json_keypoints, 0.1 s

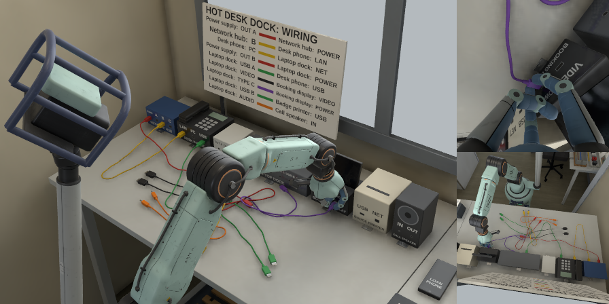R 633 -80 42, 31 -1 -95, 95 3 31, 18, tips 0 28 102, 12 0 146, -11 0 146. Base. Camera -501 -759 1179, 59 56 -58, 65 -76 -7
{"arm": {"points": [595.3, -78.3, 156.2, 614.7, -80.6, 36.2, 651.1, -79.4, 48.2], "thumb": [0.0, 28.4, 102.3], "index": [12.0, 0.0, 146.3], "middle": [-11.0, 0.2, 146.2]}, "base": [0.0, 0.0, 0.000]}

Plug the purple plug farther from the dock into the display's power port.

{"arm": {"points": [596.3, -74.7, 156.5, 618.6, -78.5, 37.3, 653.1, -78.8, 49.4], "thumb": [0.0, 28.4, 101.7], "index": [-10.0, 2.3, 136.4], "middle": [10.3, 1.6, 136.3]}, "base": [0.0, 0.1, 0.000]}
